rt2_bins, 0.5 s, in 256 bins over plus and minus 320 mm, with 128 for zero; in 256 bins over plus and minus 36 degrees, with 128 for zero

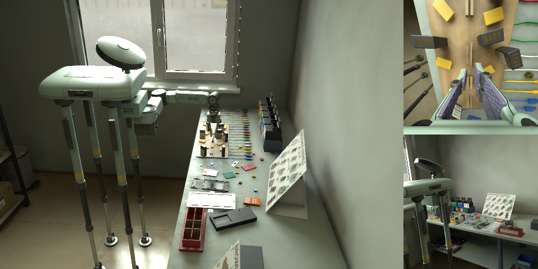R 593 289 846, 0 0 -100, 100 -2 0, 15. Base. Camera 639 -1603 1809, -6 89 -46, 100 6 0

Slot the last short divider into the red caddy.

0 128 128 126 128 128 128 255 128 128 128
